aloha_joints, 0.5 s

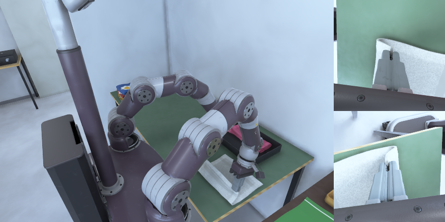R joints -10 53 10 92 0 43 -79, 416 -125 856, -31 -6 -95, -95 1 31, 4. L joints -15 41 35 72 -1 50 -74, 420 91 865, -29 9 -95, 96 1 -29, 3. Torso joints 742. Base. Camera -87 -533 1629, 38 77 -52, 87 -48 -7
[-0.269, 0.709, 0.619, 1.254, -0.010, 0.868, -1.295, 0.03, -0.180, 0.930, 0.176, 1.601, 0.000, 0.757, -1.387, 0.04, 0.742, 0.000, 0.000, 0.000]

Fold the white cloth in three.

[-0.255, 0.847, 0.572, 1.131, -0.010, 0.891, -1.311, 0.00, -0.167, 1.027, 0.159, 1.495, -0.003, 0.772, -1.395, 0.00, 0.742, 0.000, 0.000, 0.000]
